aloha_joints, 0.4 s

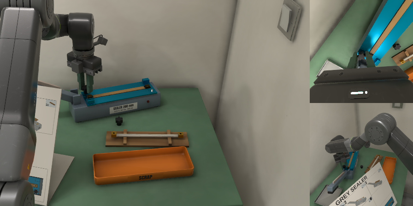R joints -24 63 49 0 68 -146, 706 215 86, 0 0 -100, -18 -98 0, 24. Torso joints 470. Base. Camera -238 -389 780, 78 29 -56, 38 -92 5
[-0.419, 1.099, 0.851, -0.004, 1.193, -2.544, 0.22, 0.470, 0.000, 0.000, 0.000]

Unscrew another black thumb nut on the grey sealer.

[-0.417, 1.098, 0.854, 0.004, 1.190, -2.689, 0.36, 0.470, 0.000, 0.000, 0.000]
